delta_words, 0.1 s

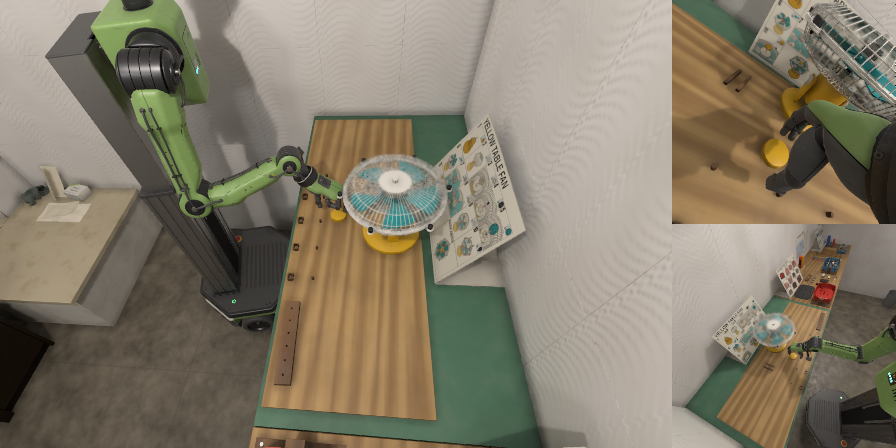R -67 831 711, 0 100 0, 99 0 -17, 66, tips 15 6 124, 24 87 126, 6 87 125, -10 40 67. Base. Camera 887, -5 79 61, 100 7 0

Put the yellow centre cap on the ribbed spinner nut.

R right 3 down 3 near 2 open 1t500500500i500500500m500500500r500500500
